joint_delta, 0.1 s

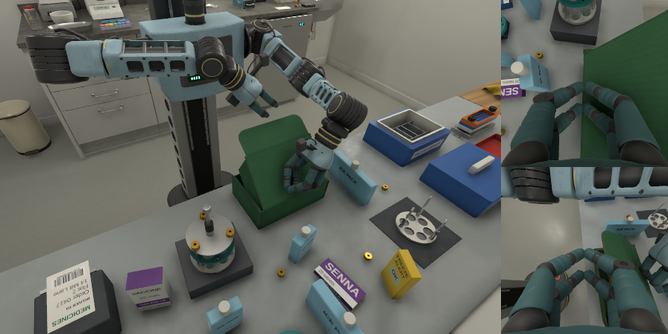R joints 117 40 -102 113 -55 44 -109, 425 42 1055, 8 70 -71, 99 -12 0, 0, tips 19 -6 131, 19 7 131, -19 6 131, -19 -7 130. L joints 74 7 -50 48 80 -87 33, 613 2 934, 0 -55 -84, -100 0 0, 0, tips 18 6 130, 19 -7 130, -19 -9 131, -19 4 130. Torso joints 628. Base. Camera 942 -347 1430, -61 40 -68, 52 85 3

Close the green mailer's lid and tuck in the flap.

R489497506481508510478500t500503499i500496498m500496498r500504498 L500500500500500501500500t500498499i500504499m500504498r500498499 B500500500
